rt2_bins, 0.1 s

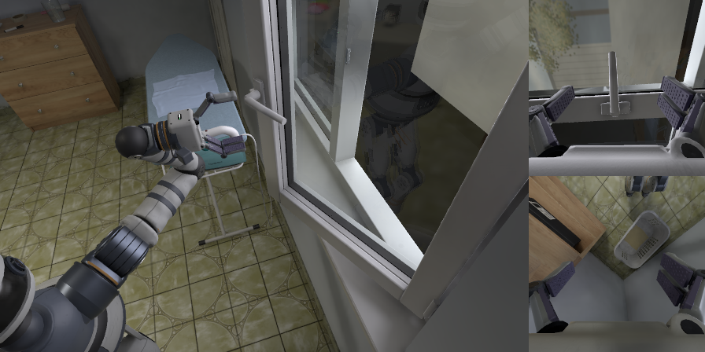R 344 -220 1128, 0 0 -100, 0 100 0, 120. L 223 519 1261, 75 66 -1, -4 3 -100, 120. Camera 576 71 1688, -39 56 -73, 87 48 -9

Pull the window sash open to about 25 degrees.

0 128 128 128 128 128 128 0 128 127 128 128 128 128 0
